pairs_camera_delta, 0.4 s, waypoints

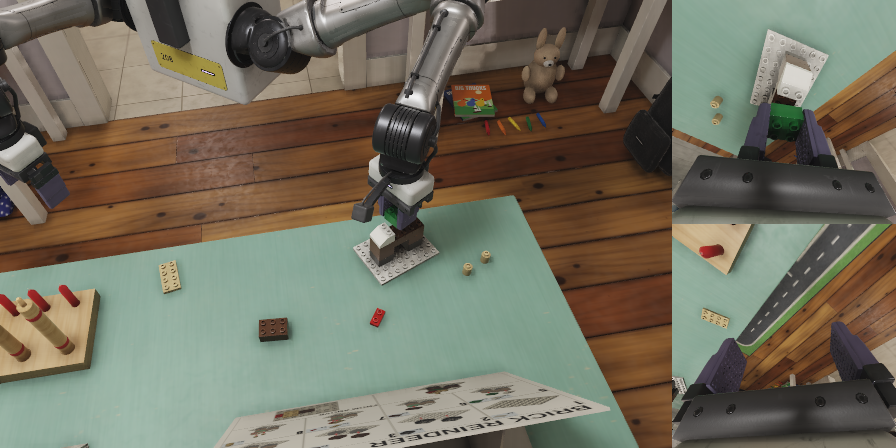R -492 -65 864, 5 62 78, -85 -38 36, 94. L 104 -20 886, 4 62 78, -65 -57 49, 30. Base. Camera 805, -5 -62 -78

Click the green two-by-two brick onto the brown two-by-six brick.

R: position x=+0 y=+0 z=+0 | L: position x=+30 y=+2 z=+35 rotation rx=+0.9 ry=+6.3 rz=+7.4 grip=-30 | base forward=+0 left=+1 turn_left=-0.1
